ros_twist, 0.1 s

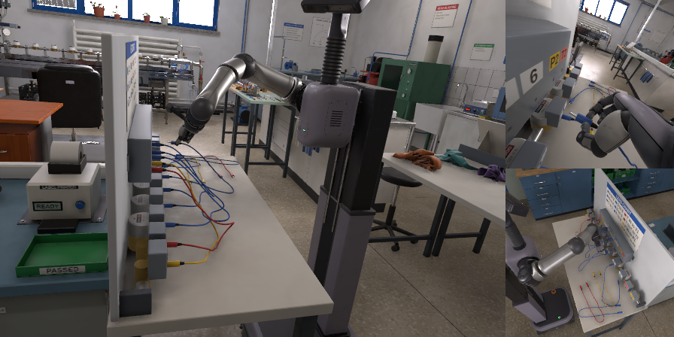R 560 -37 1016, 46 -14 -88, -30 -96 0, 2, tips 15 28 90, 16 47 92, 5 38 53, -9 36 47. Base. Camera 643 1133 1352, -28 -90 -32, -96 26 10

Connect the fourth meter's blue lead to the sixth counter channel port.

twist: {linear: {x: 0.069, y: -0.002, z: 0.024}, angular: {x: 0.01, y: 0.03, z: 0.51}}
gripper: {position: 0.000}
thumb: {thumb_x: 0.000, thumb_y: 0.000, thumb_z: 0.000}
index: {index_x: 0.000, index_y: 0.000, index_z: 0.000}
middle: {middle_x: 0.000, middle_y: 0.000, middle_z: 0.000}
ring: {ring_x: 0.000, ring_y: 0.000, ring_z: 0.000}
cmd_vel: {linear: {x: 0.000, y: 0.000}, angular: {z: 0.00}}
